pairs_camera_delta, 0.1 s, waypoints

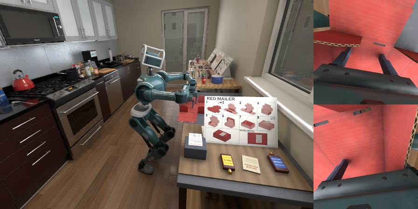R 290 20 1440, 11 86 50, -96 -3 26, 110. L 355 -20 1517, 6 91 42, 97 5 -23, 79. Base. Camera 648, -6 -91 -42

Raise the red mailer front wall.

R: position x=+5 y=+12 z=+4 rotation rx=+0.3 ry=-0.3 rz=+0.5 grip=+1 | L: position x=-3 y=-23 z=-9 rotation rx=+0.1 ry=-0.2 rz=+0.3 grip=+1 | base forward=-1 left=+0 turn_left=+0.1
